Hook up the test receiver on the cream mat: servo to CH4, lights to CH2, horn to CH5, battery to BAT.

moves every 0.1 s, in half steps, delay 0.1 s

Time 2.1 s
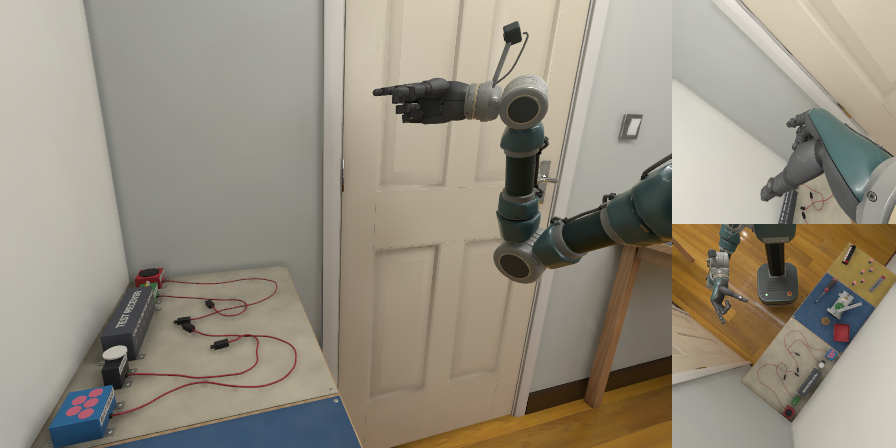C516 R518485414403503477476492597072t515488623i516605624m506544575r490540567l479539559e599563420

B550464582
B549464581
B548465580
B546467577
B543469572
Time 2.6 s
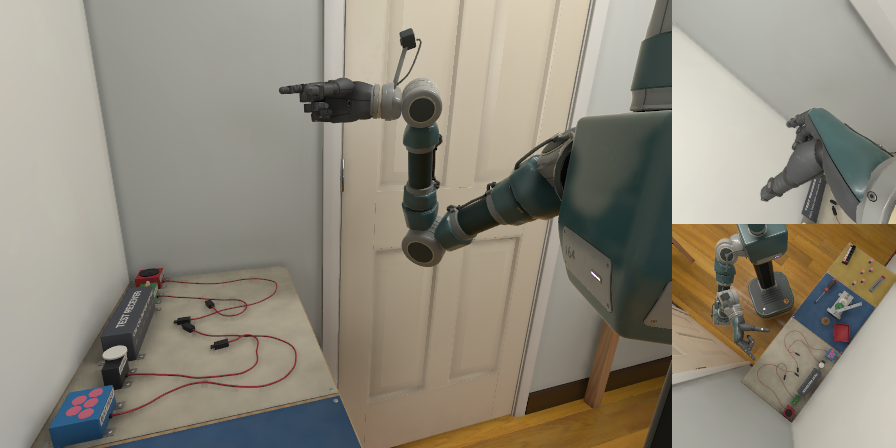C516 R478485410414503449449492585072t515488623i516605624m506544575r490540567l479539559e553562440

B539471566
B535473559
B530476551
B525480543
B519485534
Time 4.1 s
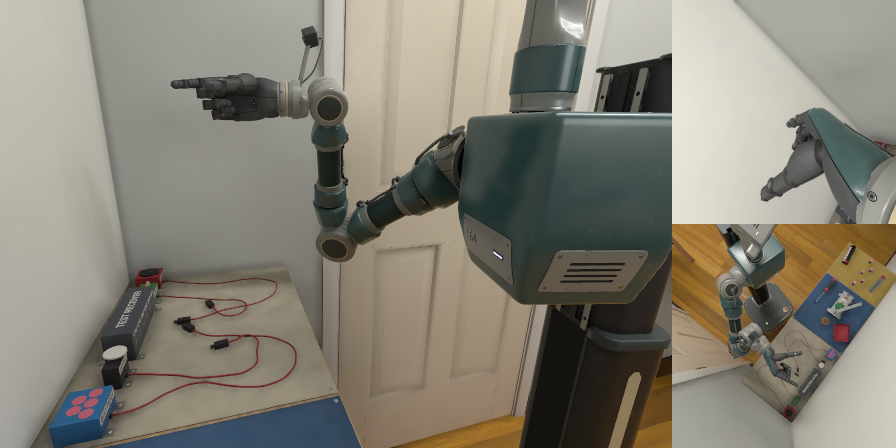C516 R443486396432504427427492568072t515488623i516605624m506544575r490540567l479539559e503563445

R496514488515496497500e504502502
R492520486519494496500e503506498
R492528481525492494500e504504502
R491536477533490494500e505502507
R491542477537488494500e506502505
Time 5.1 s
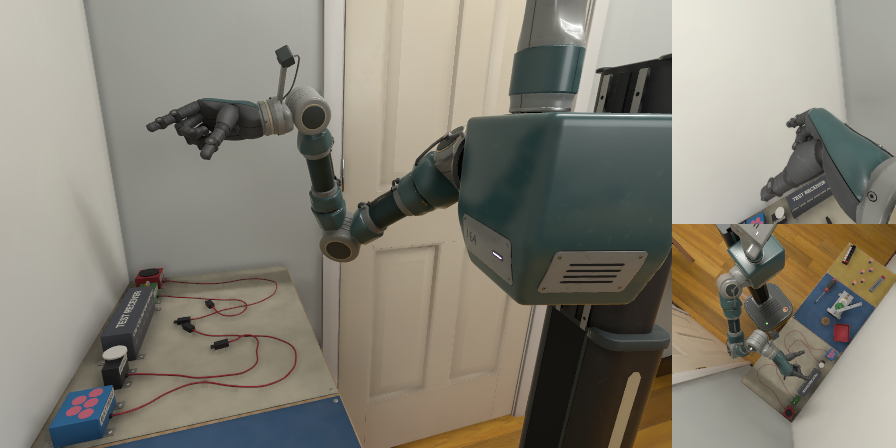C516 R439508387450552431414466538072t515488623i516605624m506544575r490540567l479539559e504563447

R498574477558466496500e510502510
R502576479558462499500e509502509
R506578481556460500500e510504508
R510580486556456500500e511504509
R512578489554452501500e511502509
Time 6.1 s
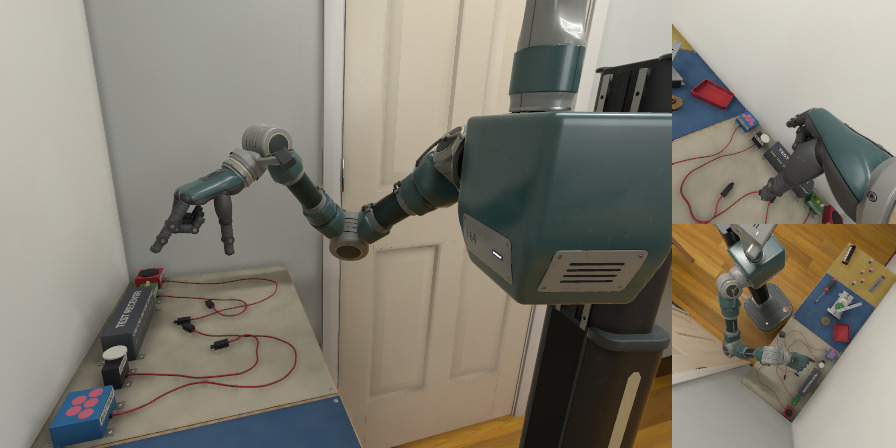C516 R444550382482597483431475432072t515488623i516605624m506544575r490540567l479539559e509564451

R517560500530440511500e509500509
R517556500524442510500e509500509
R516554501520444511500e509500509
R514550500518446512500e509500506
R514544500514448512500
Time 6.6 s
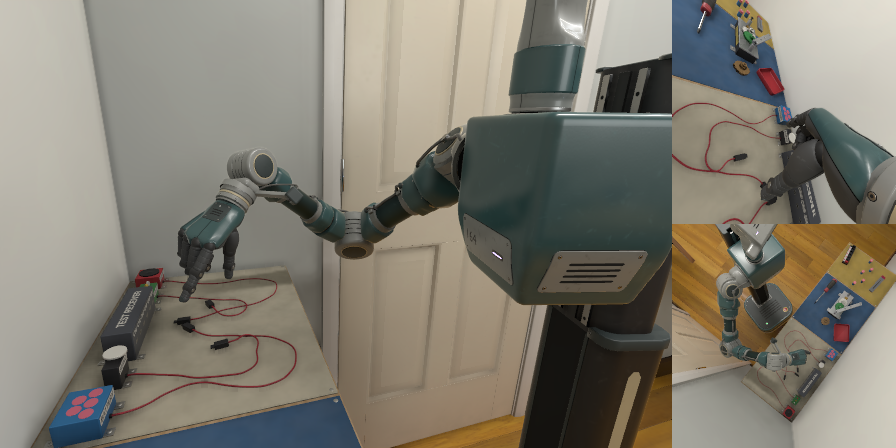C516 R447566383478597496478491403072t515488623i516605624m506544575r490540567l479539559e512565453

R514540500508452511500
R514538500505456511500
R512532499504460509500
R510526498502464510500
R510524498501470509500e503498508
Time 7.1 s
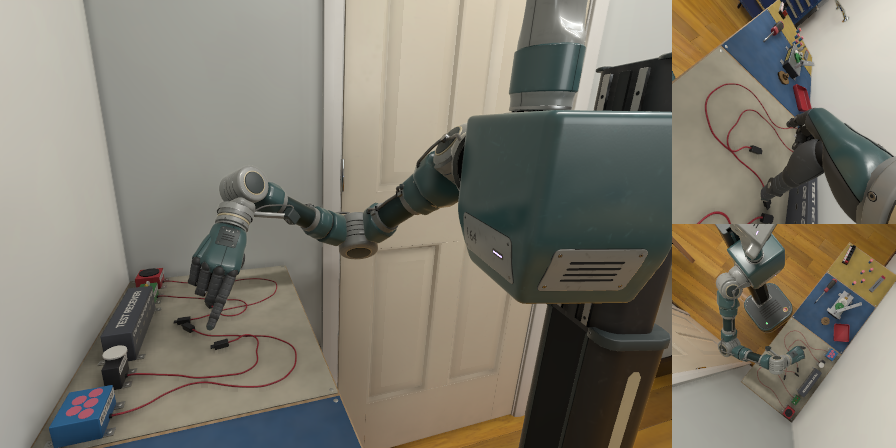C516 R450576383471595491519497402072t515488623i516605624m506544575r490540567l479539559e514565454

R509520499500474507500e504496509
R506514498499480506500e502498506
R506512498499484506500
R506508498500488503500
R503504498
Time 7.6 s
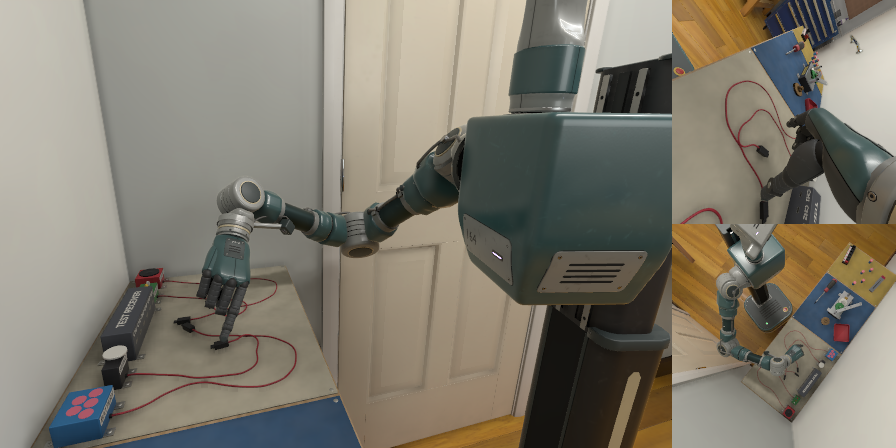C516 R451581383467593485539498408072t515488623i516605624m506544575r490540567l479539559e515565456

R502500496500498500500
hold
hold
hold
R502500499
hold
R503500498
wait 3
R503502498t500505501i500496501
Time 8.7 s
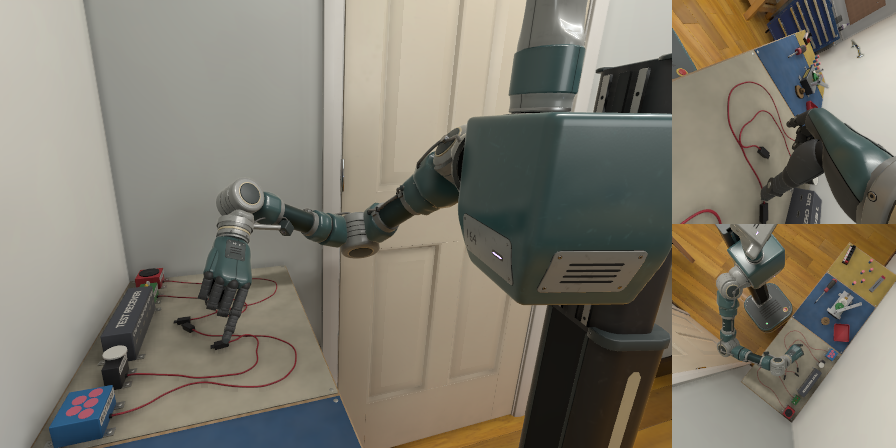C516 R452581383468593484540498409072t515488623i516605624m506544575r490540567l479539559e515565456

R503506498t500510501i500490501
R503510498501500502500t500512501i500489501
R502512499t500513500i500487500
R503514498t500512500i500487500
R503514498t500513500i500487500
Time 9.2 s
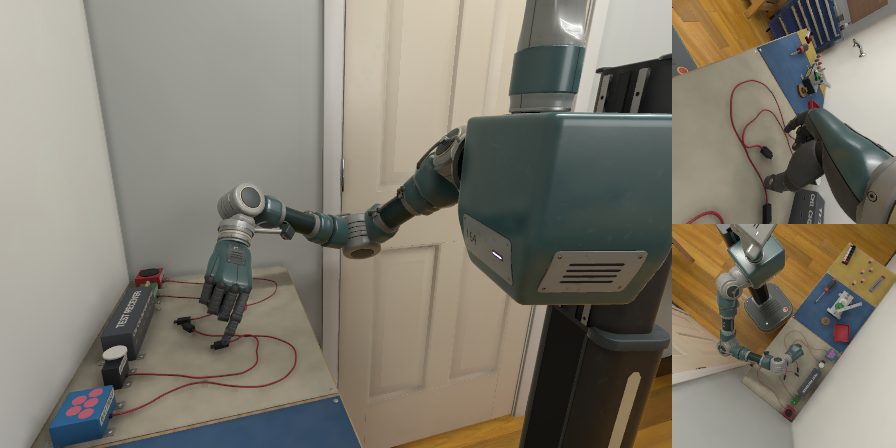C516 R452584383467593484540499408049t515503624i516590625m506544575r490540567l479539559e515566456

R503514498t500514500i500487500
R502514499t500512500i500488500
R502516499t500510500i500488500
R502516499t500509500i500489500
R503516498t500509500i499496500
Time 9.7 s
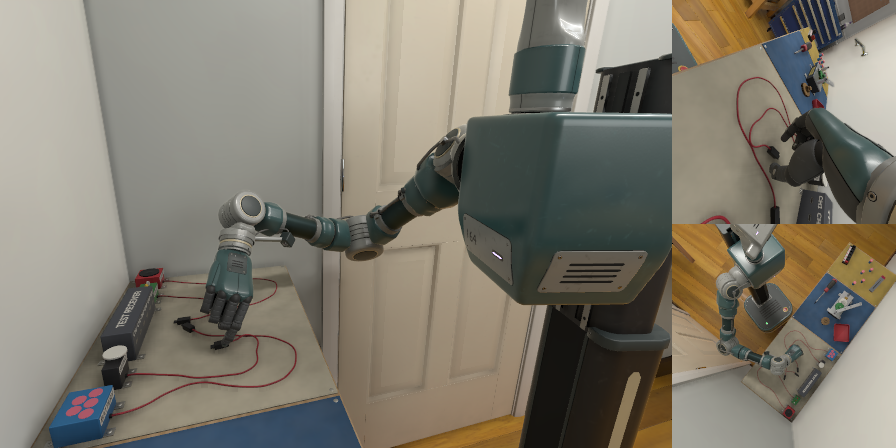C516 R452588383467593484540499409022t515521624i516571625m506544575r490540567l479539559e517567456

R503518498t500505500i499496500
R502514499t500503500i500497500
R502510499r500500499
Rt501512497i502488497m500500498r500500497l500501499
Rt500502500i500498500m500500499r500500499l500501500
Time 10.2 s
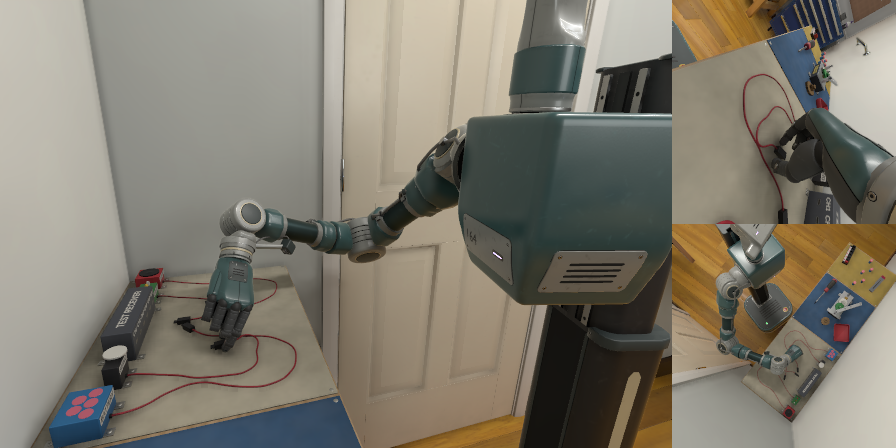C516 R452591383467593484540499409010t515528624i516563625m506544574r490540566l479539559e518569455

R500502497t501510498i501492498m500500498r500501498l500500499
Rt500497501i499505501m500500501r500500501l500500501
Rr500500501
Rt500498501i499503501
Rt500504499i500495499m500500499r500500499l500500499
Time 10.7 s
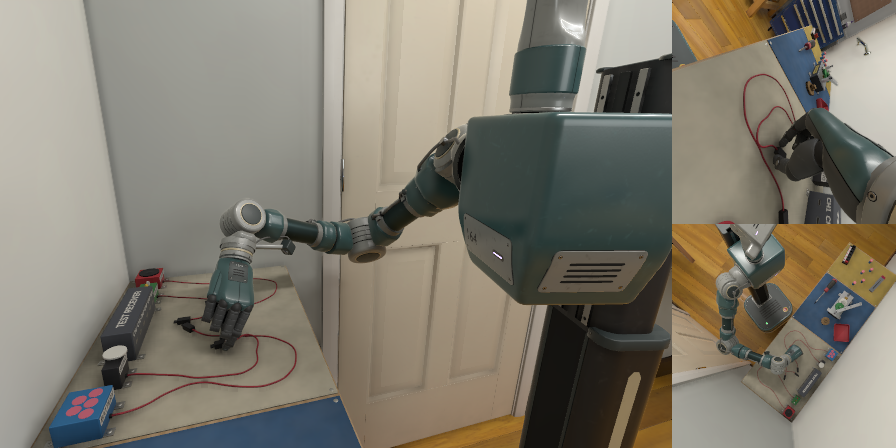C516 R452592383467593484540499409006t515532624i516563625m506544574r490540566l478539560e518569455

Rt501509497i501489497m500500497r500500497l501500497
Rt501512496i502488496
Rm500500497r500500497l501501497
Rm500500497r500500497
Rt502507498i501494498m500500497l500500498
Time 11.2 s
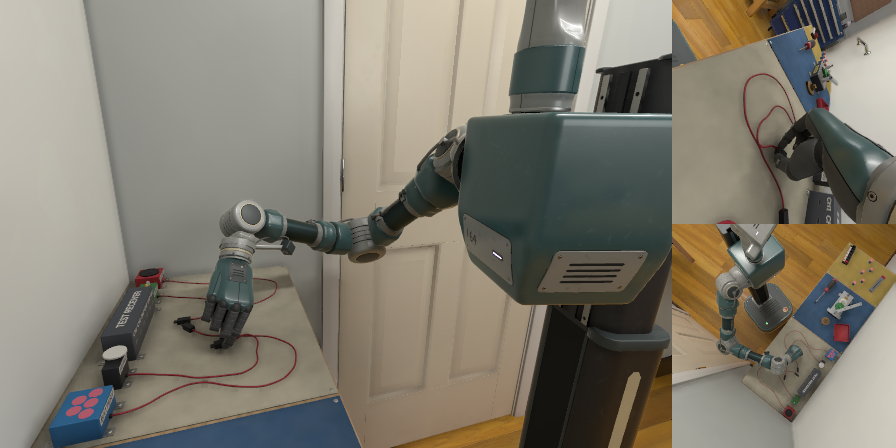C516 R452592383467593484540499409001t515535623i516557624m506544570r490540562l479540555e518569455

Rt501503500i500498500m500500497r500500497l500500498
Rt501502500i500499500m500500497l500500498
Rm500500497r500501498l500501498
Rt501503499i500497499m500500497
R502500499t501504499
R502496499t502508498i501493498r500501499l500501499
R500492500t502505499i501495499m500501498r500501498
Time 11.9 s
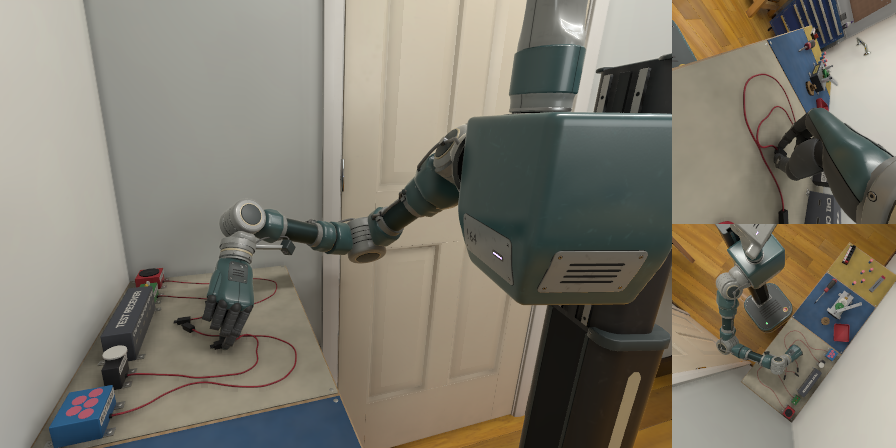C516 R452592383467593484540499409002t515535623i516558624m506544565r490541559l478541553e518569455

R492484503500500503500t501506499i501494499l500501499
R481478511i501493498r500501498l500500499
R463478521497500502500
R447482532497502502500t501508498i501492498r499501499
R428486540495502503500
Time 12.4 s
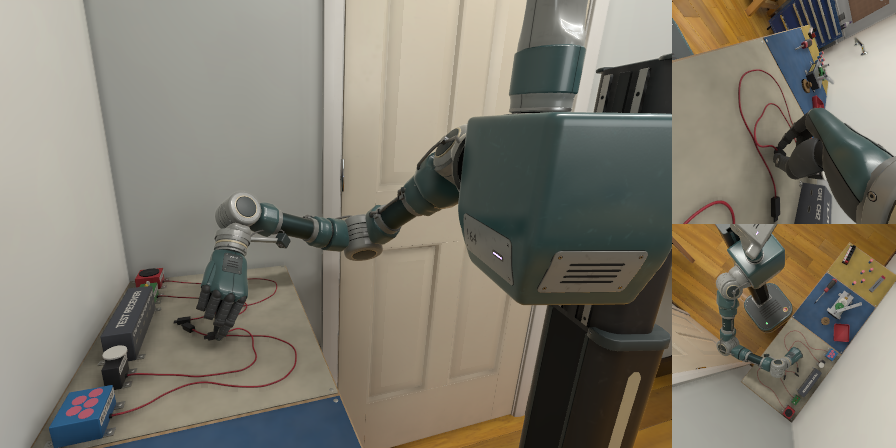C516 R446588386466592483540498409002t515535624i516557625m506545563r490542556l478542551e514566455

R417490546496502505500
R418494543496502505500
R424496538496502505500i501491497r500501500
R435500529t501510497i502489496
R448500519498500504500t501512496i502487495
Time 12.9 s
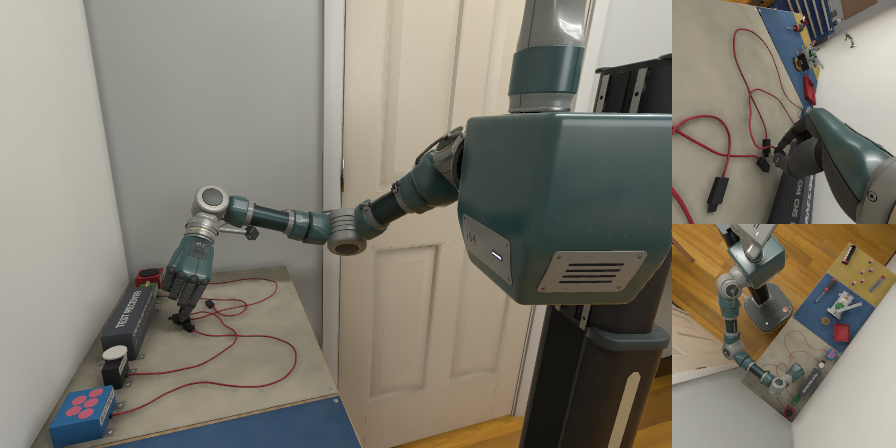C516 R425586397463591480539495408001t515535624i516557625m506545563r490543556l478542551e504560450

R467500508t501515495i502486494
R481500501t500509497i501492497
R492500499t501507498i501493498
hold
hold
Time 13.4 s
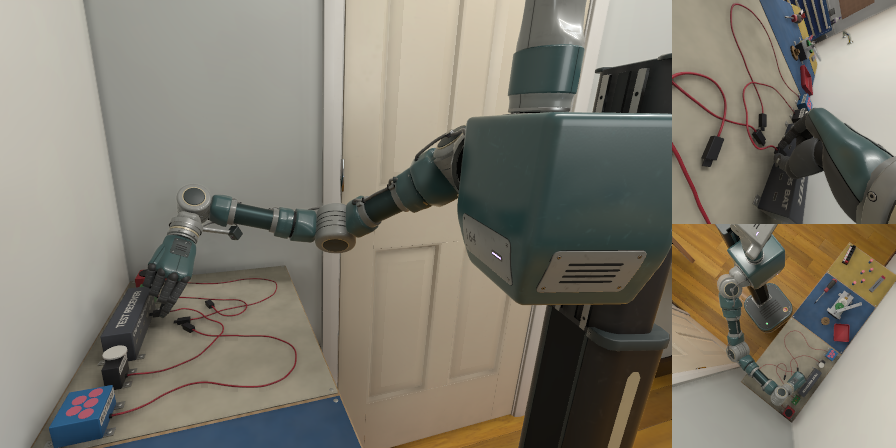C516 R417587399462590479539495408001t515535624i516557625m506545563r490543556l478542551e500558447

hold
hold
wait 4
R502498496500498500500i501493497
R500500497t500506498
R498498497500498500500
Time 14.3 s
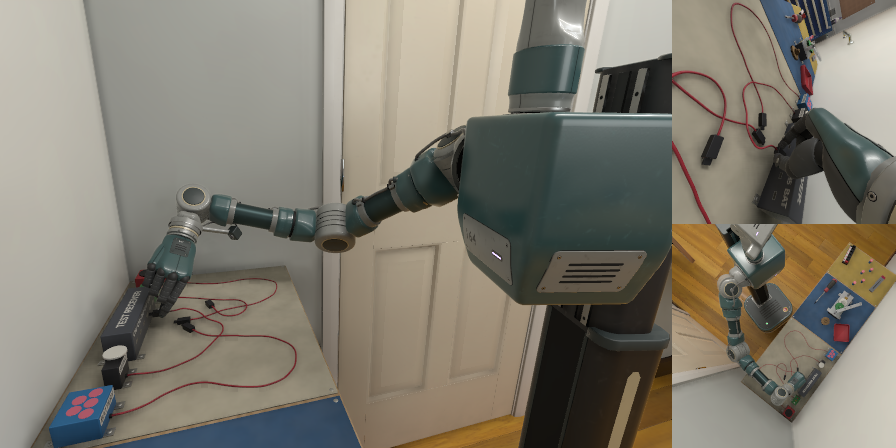C516 R417586399462590479540495408001t515535624i516557625m506545563r490543556l478542551e500558447

R498498497i501494498
R498498497
R498500497t501507498
R497500495
Rt501508498i501493498
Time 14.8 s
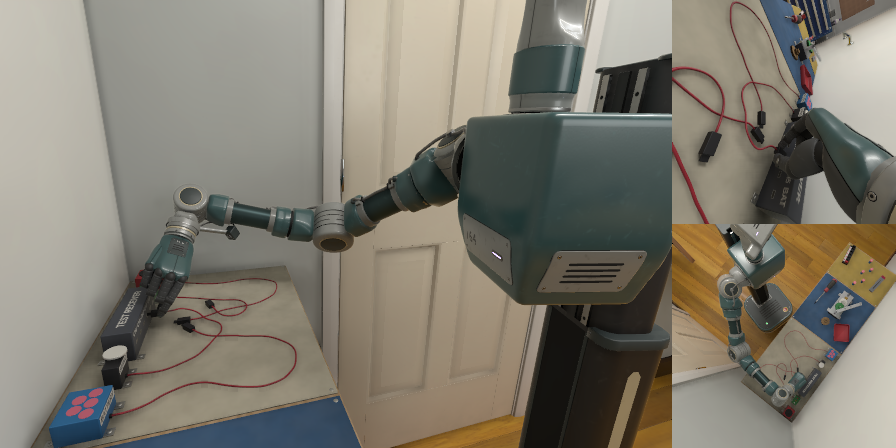C516 R416586399462590478540495409002t515535624i516557625m506545563r490543556l478542551e499558446

Rt500509497i501491497
Rt500511497i502489496
Rt500512496i502487495
R499498498t500515495i503483494
R504498499t500517494i503482493
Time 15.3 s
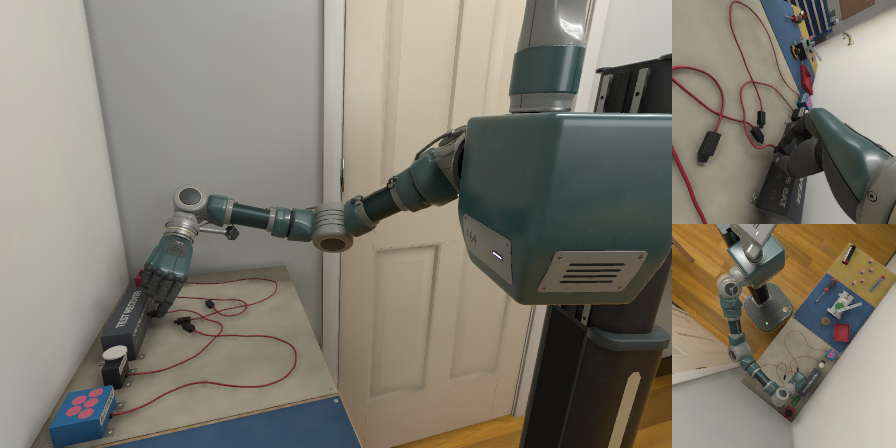C516 R416587398462590478540495409001t516535624i516557625m506545563r490543556l478542551e499558445

R511498502
hold
R507498500t502512496i501488495
Rt502506498i500493497
hold
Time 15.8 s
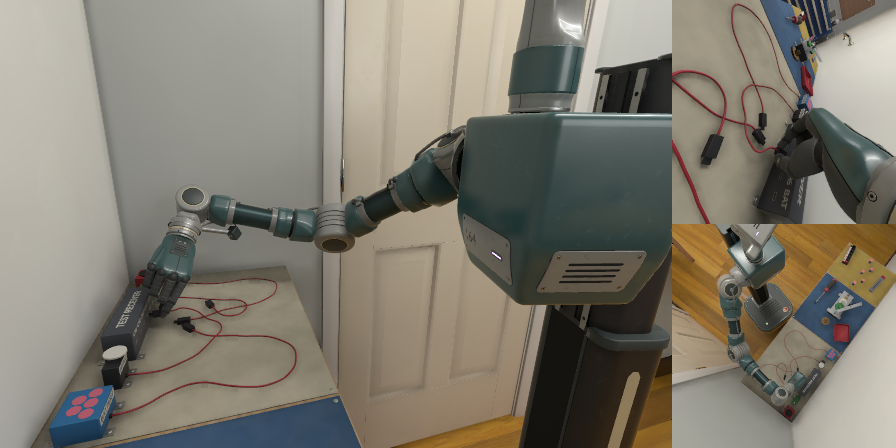C516 R417587399462590478540495409001t514535624i516557625m506545563r490543556l478542551e500558447

Rt502507498
Ri501493498
R503498498500504500500
R503498498500510500500
R503500498500514500500
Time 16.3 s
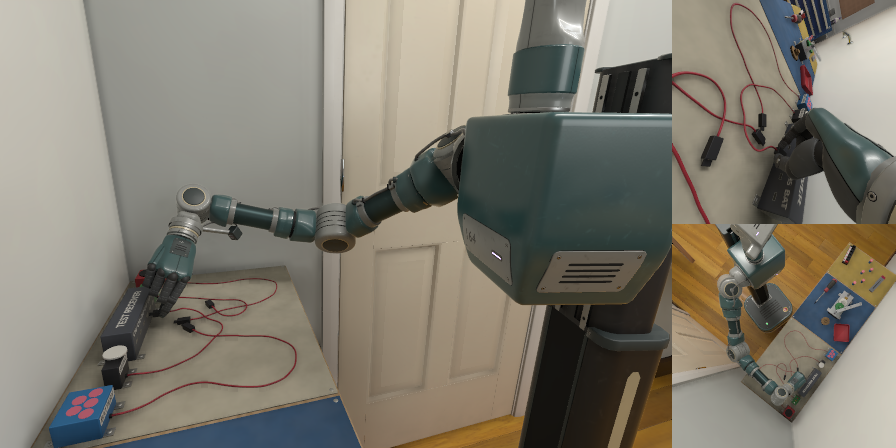C516 R418586399462590479538495408002t515534624i516557625m506545563r490543556l478542551e500558447

R503500498500516500500
R503500498500514500500
R502498499500512500500
R502498499
hold
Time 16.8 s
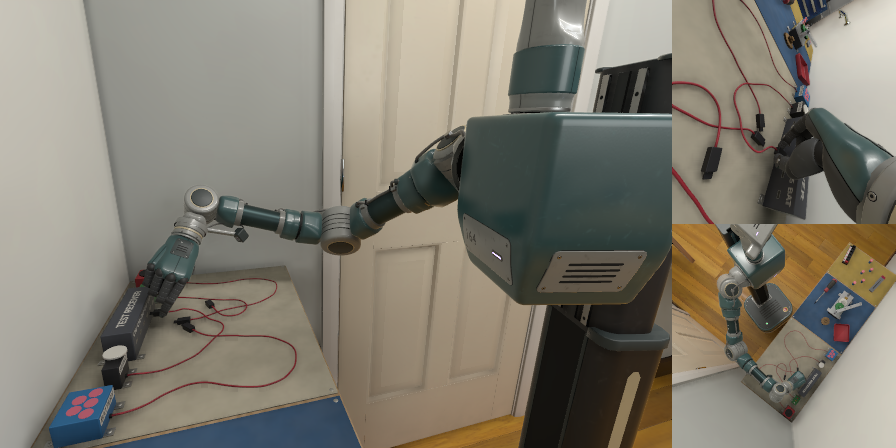C516 R418587399460590484527495404002t515534624i516557625m506545563r490543556l478542551e504561449

hold
hold
R502498496501494502500
R502498496501490502500
R499498496500492500500t502507499i501494498
R498500497
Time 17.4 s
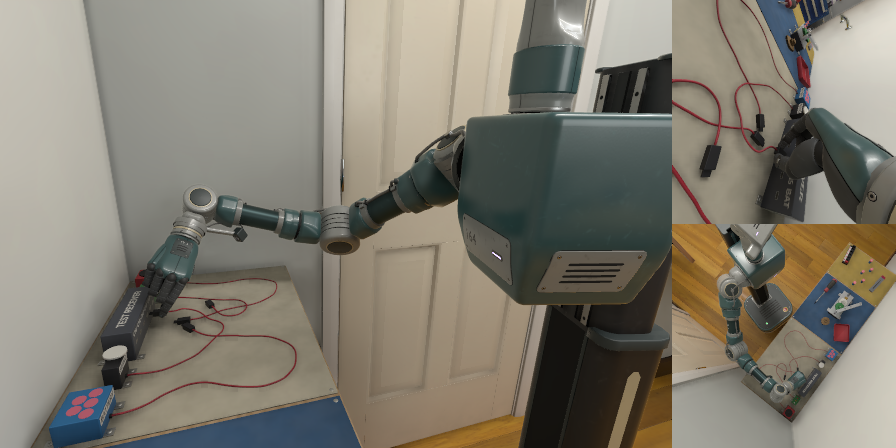C516 R418586399460590482531495405002t515534624i516557625m506545563r490543556l478542551e502560448

R496498498t502506498
R496498498
R495498496
hold
R499500498
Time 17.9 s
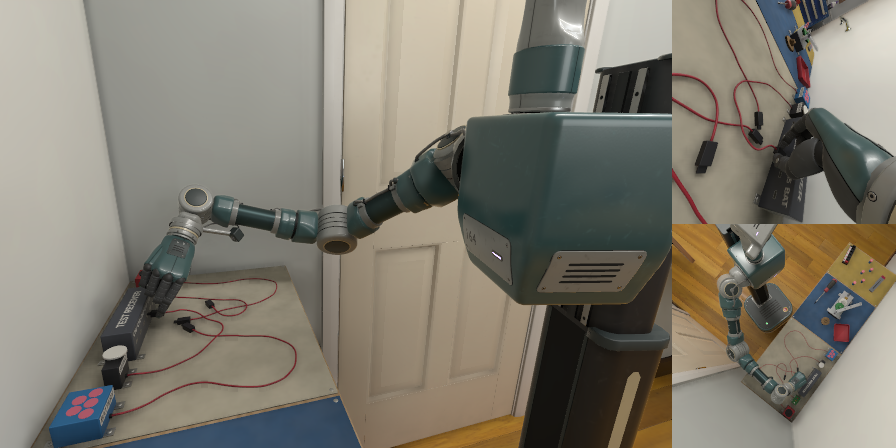C516 R416586398460590482531495405002t516534624i516557625m506545563r490543556l478542551e501559447

R499500498t499508498i501493498
Rt499510498i501491497
Rt499511497i501490496
Rt500513496i502487495
R503500498t500515495i503486494
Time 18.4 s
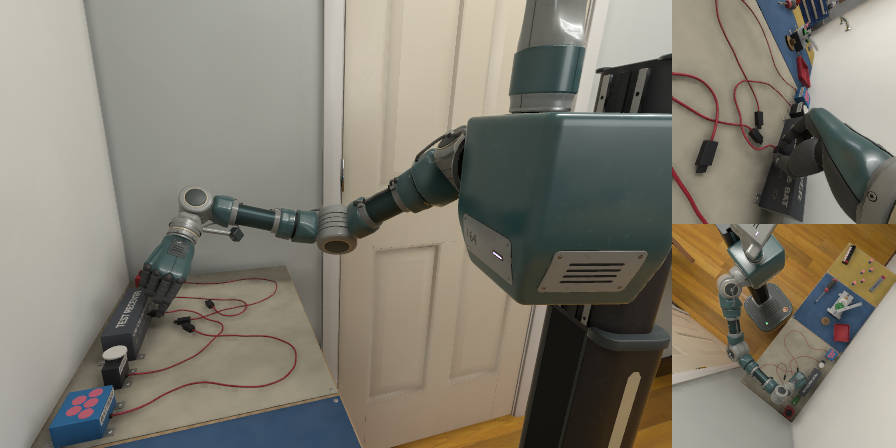C516 R416587398460590482531495405001t516535624i516557625m506545563r490543556l478542551e501559447

R506500498501498502500
R507498500506488498500
R506498498508480494500t500510497i501491497
R502498496507486495500t501506498i500495498
hold
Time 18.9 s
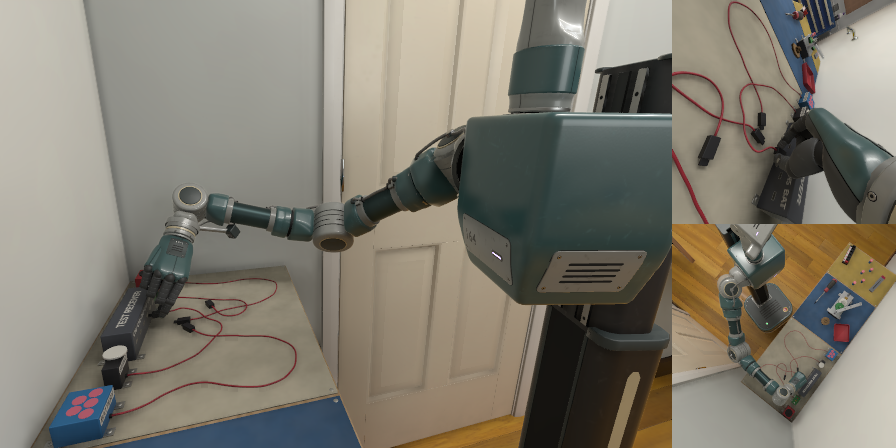C516 R417587398464591482540498408001t515535624i517557625m506545563r490543556l478542551e499558446

hold
Ri500494498m500499501r500500501
hold
R503498500500506500500
R501498502500510500500
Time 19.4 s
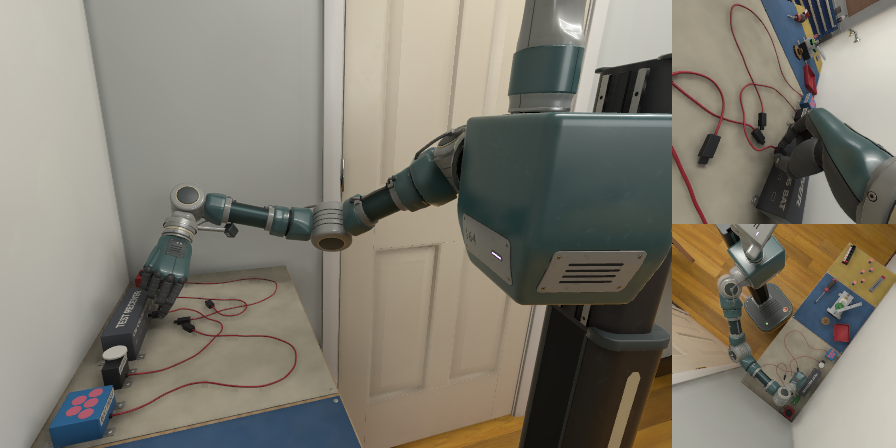C516 R417587398464592483539498408001t515535624i516557625m506544564r490543557l478542551e498557446

R501498502500508500500
hold
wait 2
R501500494
R498500494
R497500495
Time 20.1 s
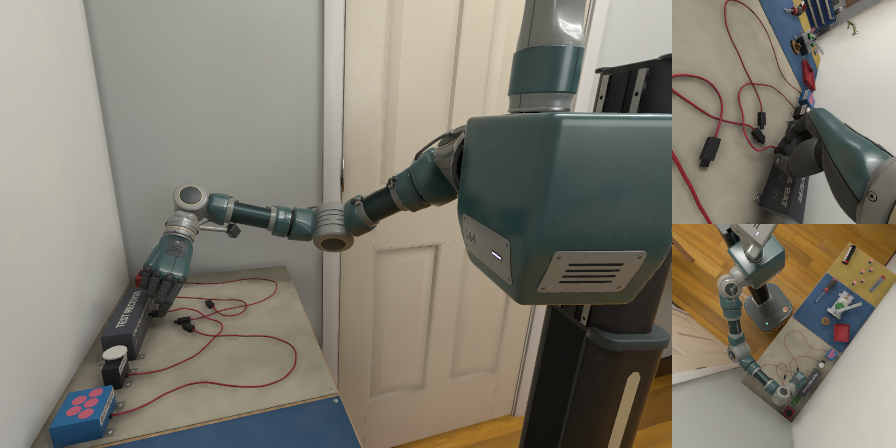C516 R417587399463592484536498407001t515535624i516557625m506544564r490543557l478542551e499558446

R498498497
R498498497
R498498497t500507498i501492498
Rt500509497i501491497m500501499r500500499
Rt501511497i502489497
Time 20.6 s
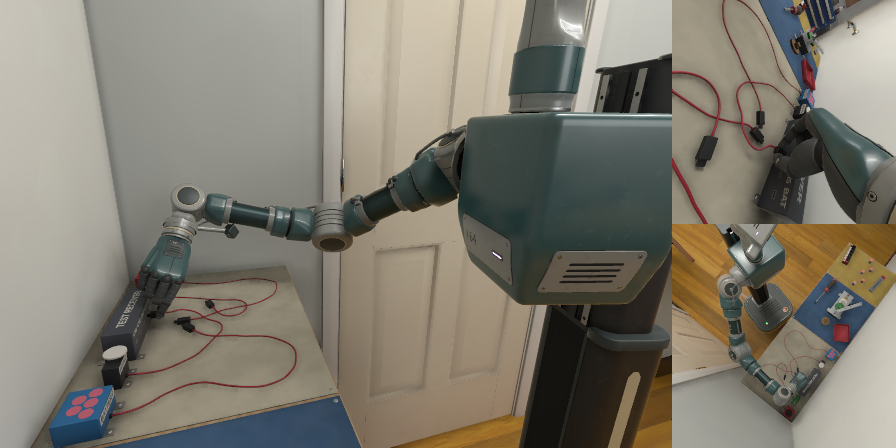C516 R416587398464592484536498407001t516535624i516557625m506544564r490543557l478542551e498557445

Rt501513496i502488495
Rt501517494i503484493
R499498498t502526489i505475488
Rt502527488i505475487
R496500498
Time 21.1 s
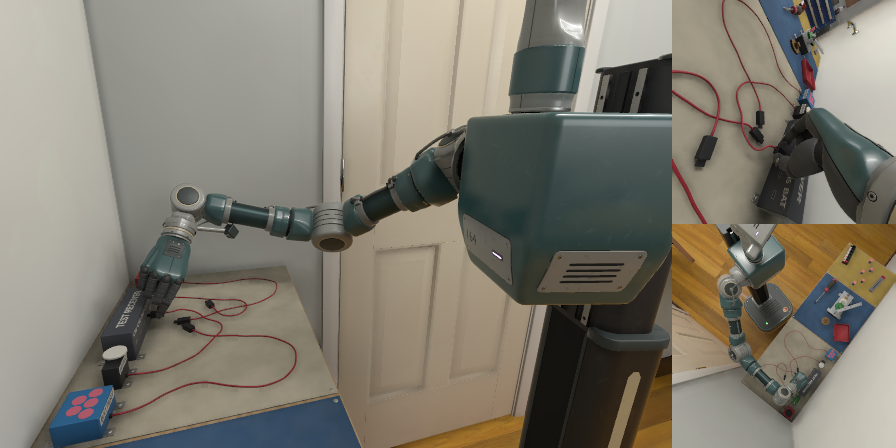C516 R416587398464592484536498407000t516535624i516556624m506545563r490543556l478542551e498557445

Ri505475487
R492498496
R488498496500498500500
R485500496501496502500
R484500494500496503500
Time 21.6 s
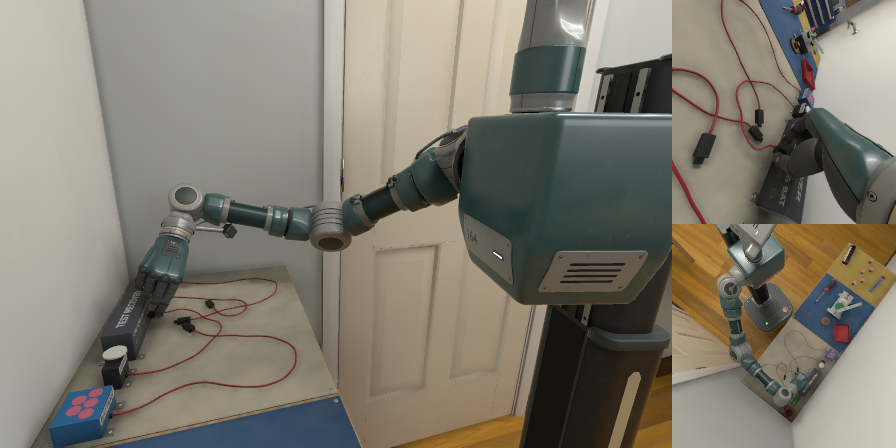C516 R415587398464592484537498407000t516536624i517556624m506545563r490543556l478542551e496556443

hold
hold
hold
R492502499
Rt499524490i505473487
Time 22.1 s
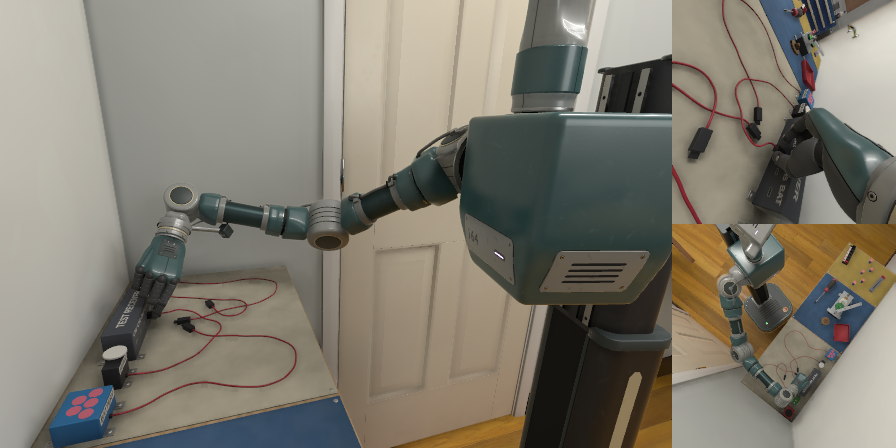C516 R414587398464592483539498408000t518537623i517557625m506545563r490543556l478542551e496555443

R492502499501504502500
R491502497
R491502497500506500500
R492502496t497524489
R499502498500504503500
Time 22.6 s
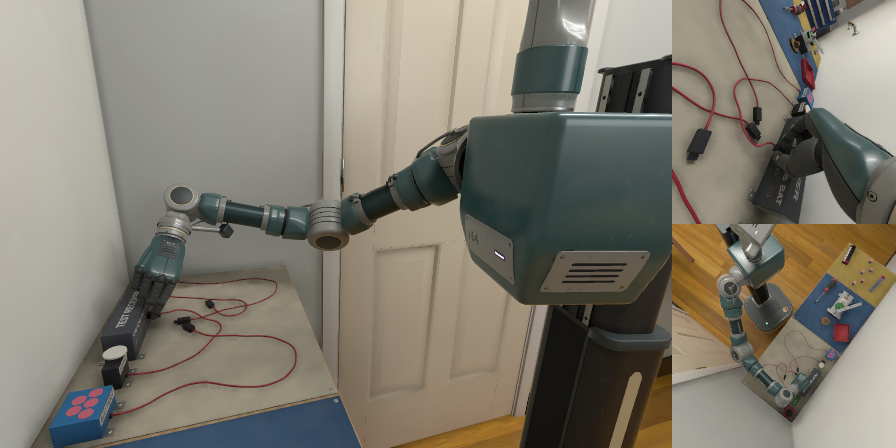C516 R414587397464592484536498407000t518537623i516557625m506545563r490543556l478542551e496556443

R503500500
R507500503
R508500501i506472486
R508500501
hold
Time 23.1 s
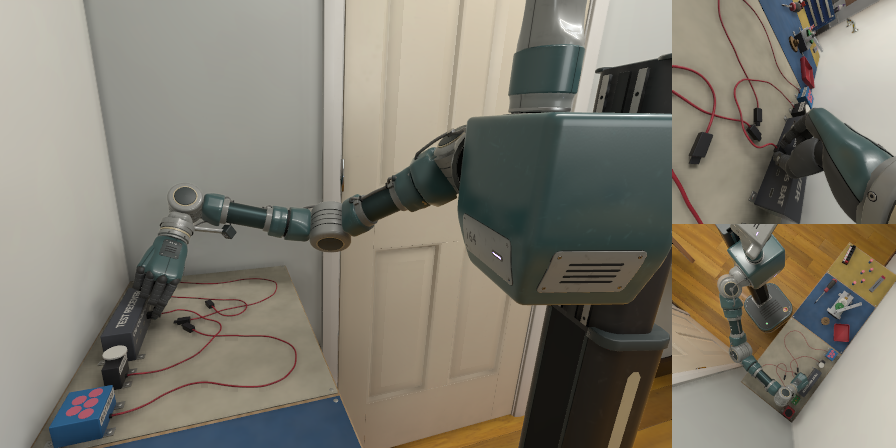C516 R414587398463592484535498406000t516537623i516558625m506545563r490543556l478542551e498557445

hold
hold
R504496499t500512496i503485494
R502496499t501500500i500499500
R502494499t500499500i500501500
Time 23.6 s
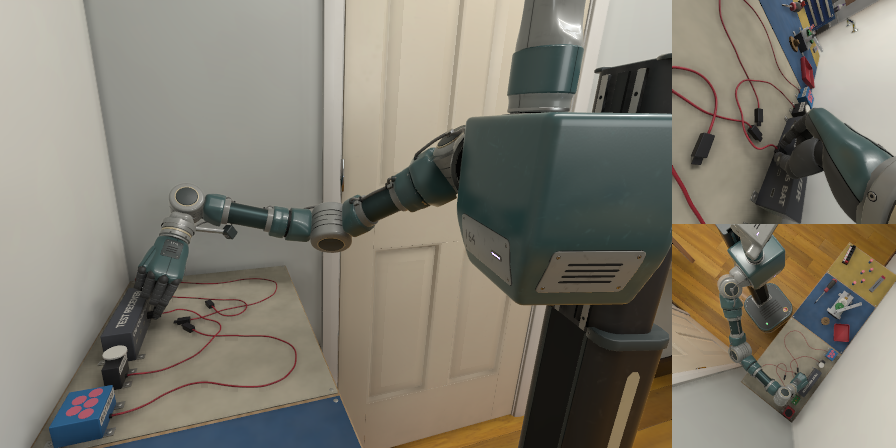C516 R415587398463592484535498406000t515537623i516558625m506545563r490543556l478542551e498557445

R503490500t500499500i499502500
R503484500t500499499i500502499
R504478499t500498500i500502500
R508480501500506500500t500496500i500502500m500500501r500500501l500500501
R512486504500512500500t500496501i499502501m500498504r500499502l501498503
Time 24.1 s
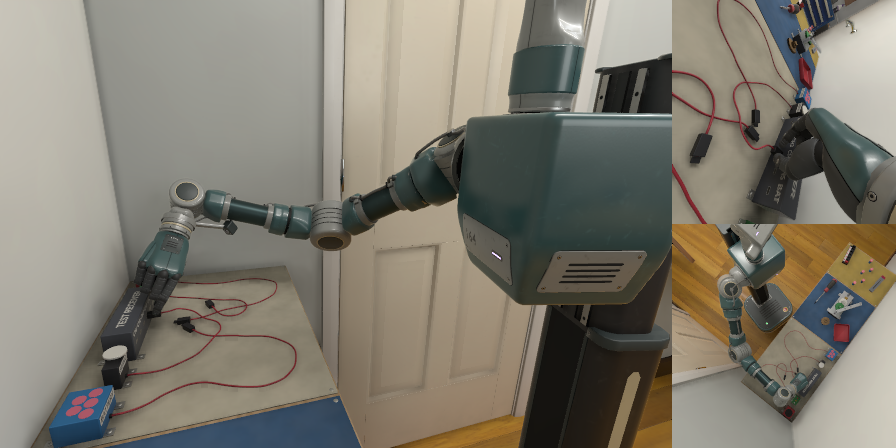C516 R415584398463592484535498406004t515534623i516561625m506545563r490543556l478542551e498556445

R518490509501520502500i499502500m500497505r500498506l500499503
R521490512501526502500t500498501m500499505r500499504l501498505
R524492517501532502500l500500504
R528494519500536503500m500500503r500498503
R530496523500538503500m500500502r500498504l500500502
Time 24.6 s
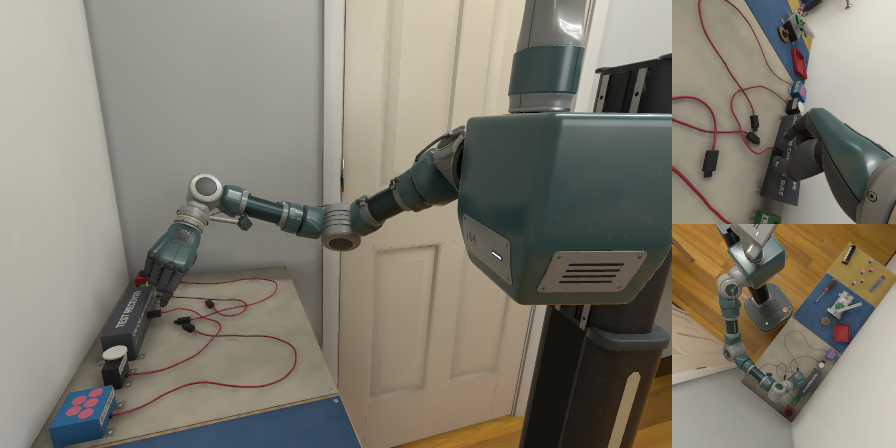C516 R419581402460591493516499401009t515530624i515564625m507543568r490541561l478540556e505559452

R532498524501538502500m500500502
R532500524501538502500m500500502r500500502
R530502523500538503500m500500502r500501501l501500501
R529504524500538503500m500500502
R528506522501538502500m500500502
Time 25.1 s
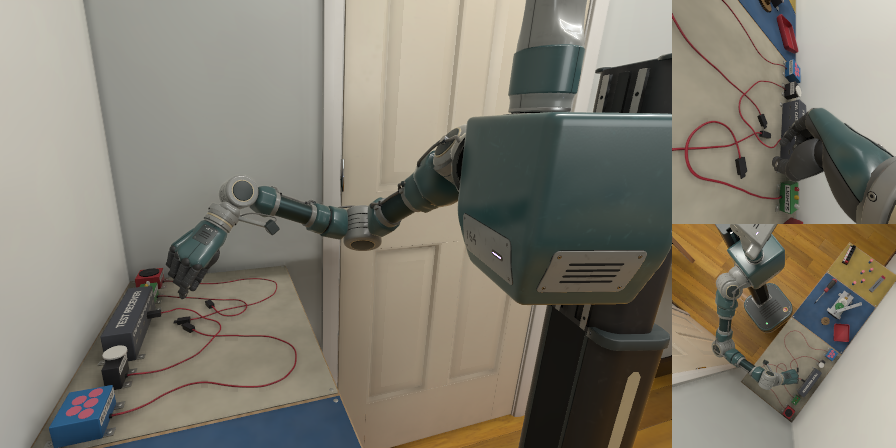C516 R427581410458590508477498403009t515530624i515564625m507543572r490540566l478540559e521563463

R527510521501538502500
R524514517501536502500m499501502l500499501
R518514512501530502500
R510512508501522502500
R507514503501514502500
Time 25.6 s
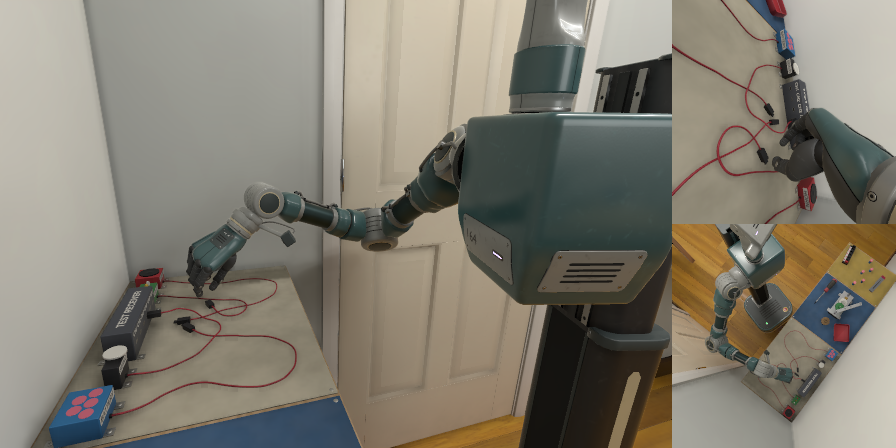C516 R433584415461590521450498413009t515530624i515564625m506543574r490540566l479539560e529565466

R506512501500508500500
R504508499
R502502499
hold
hold
